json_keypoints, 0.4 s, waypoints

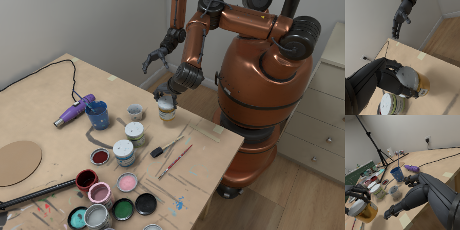R 508 -31 153, 10 95 -29, 99 -13 -10, 81, tips 13 -10 103, 18 89 104, 3 90 105, -11 90 102. L 490 158 128, 0 0 -100, -59 81 0, 64, tips 12 1 106, 17 -75 106, 3 -77 105, -11 -74 103. Camera 599 828 784, -13 -67 -74, -98 19 0
{"right": {"points": [495.8, -145.2, 187.7, 458.3, -24.3, 157.5, 557.5, -37.9, 147.8], "thumb": [12.5, -10.3, 103.3], "index": [17.8, 89.0, 104.3], "middle": [3.3, 89.6, 105.3], "ring": [-10.6, 89.9, 102.2]}, "left": {"points": [489.8, 158.4, 248.4, 465.3, 192.1, 128.3, 514.7, 123.8, 128.6], "thumb": [12.4, 0.6, 105.6], "index": [17.2, -75.1, 105.6], "middle": [2.7, -77.4, 105.4], "ring": [-11.1, -73.7, 102.6]}}

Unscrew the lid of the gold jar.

{"right": {"points": [498.5, -120.0, 165.3, 452.7, -1.9, 135.9, 553.0, -7.4, 129.4]}, "left": {"points": [486.0, 147.4, 250.4, 474.6, 179.8, 130.2, 496.9, 113.4, 130.6], "thumb": [12.0, -35.4, 102.9], "index": [16.6, -53.8, 103.6], "middle": [3.1, -64.8, 103.4], "ring": [-10.4, -69.0, 102.4]}}
